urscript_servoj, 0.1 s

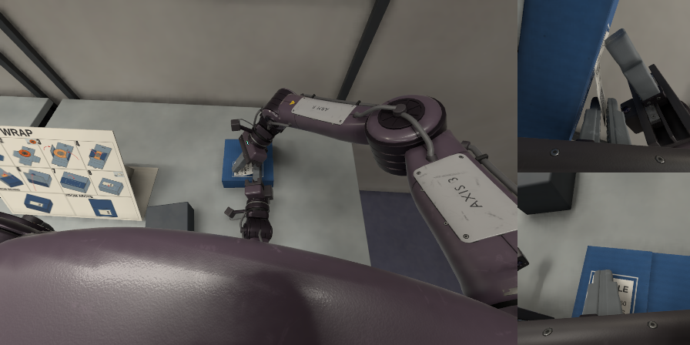R joints 77 -11 -125 45 -36 48 -128, 450 155 70, -41 48 -77, 88 44 -19, 0. L joints -10 5 -50 80 64 10 -60, 464 88 77, 98 20 -6, 1 25 97, 6. Torso joints 838. Base. Head 12 62. Camera 115 13 712, 46 9 -88, 20 -98 0
servoj([1.3517, -0.1852, -2.1852, 0.7883, -0.6248, 0.8332, -2.2357]) # right
rq_move(255) # right
servoj([-0.1774, 0.0876, -0.8805, 1.4016, 1.1115, 0.1755, -1.0526]) # left
rq_move(240) # left
set_torso([0.838])
set_base([0.000, 0.000, 0.0000])
set_head([0.2010, 1.0820])

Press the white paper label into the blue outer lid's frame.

servoj([1.3499, -0.1865, -2.1855, 0.7880, -0.6246, 0.8306, -2.2350]) # right
servoj([-0.1968, 0.0910, -0.8903, 1.4179, 1.1242, 0.1835, -1.0590]) # left
rq_move(236) # left
